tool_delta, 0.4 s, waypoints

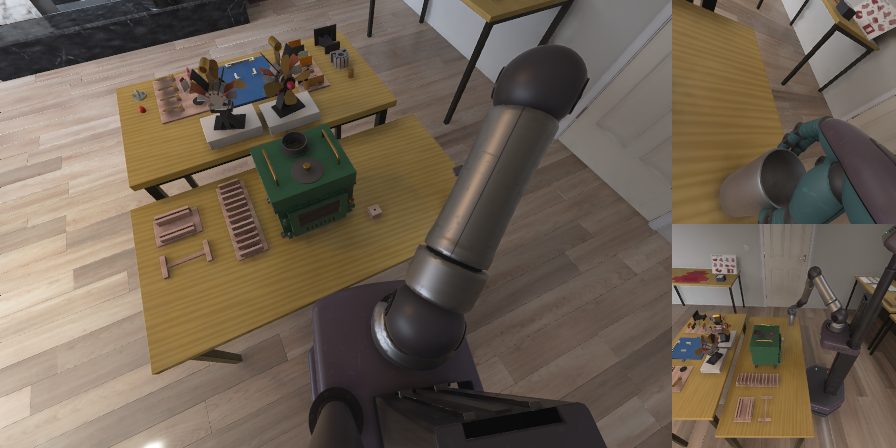R 426 756 527, 0 100 0, 27 0 96, 61, tips 15 8 124, 24 84 125, 7 84 125, -10 40 66, -21 39 59. Base. Camera 882, 0 88 47, 100 0 0

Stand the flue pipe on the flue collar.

R501500491500501500483t502531495i498483498m500484497r500500495l501500496 B500500500
